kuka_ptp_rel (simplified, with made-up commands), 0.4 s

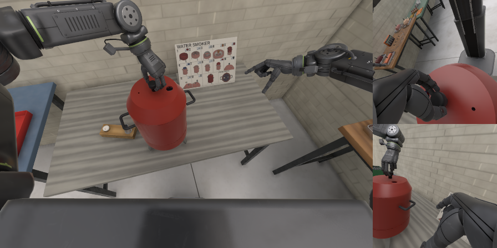R joints 98 64 -117 84 -20 45 133, 544 -258 422, -17 55 -82, 80 57 21, 59, tips 13 -9 104, 13 88 104, 5 36 62, -8 34 55, -18 32 50. L joints 102 33 -108 83 125 -75 -80, 519 121 432, 13 20 -97, 52 82 24, 30, tips 13 -19 105, 20 -61 106, 5 -61 105, -8 -35 47, -18 -35 43. Torso joints 863. Base. Head 0 59. Camera 123 -2 817, 51 0 -86, 0 -100 0

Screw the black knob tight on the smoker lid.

R: PTP_REL {A1 -0.21, A2 -0.04, A3 0.05, A4 -0.15, A5 0.13, A6 0.03, A7 -0.22}
L: PTP_REL {A1 6.96, A2 4.58, A3 -8.51, A4 10.79, A5 -8.54, A6 19.62, A7 47.94}
L: GRIP(42.0)
L: SET_thumb({thumb_x -0.7, thumb_y 8.6, thumb_z 0.0})
L: SET_index({index_x -0.1, index_y -4.8, index_z 0.0})
L: SET_middle({middle_x 0.0, middle_y -3.8, middle_z 0.0})
L: SET_ring({ring_x 0.1, ring_y 0.5, ring_z 5.1})
L: SET_little({little_x 0.8, little_y 1.0, little_z 4.1})
SET_torso({t1 1.0})
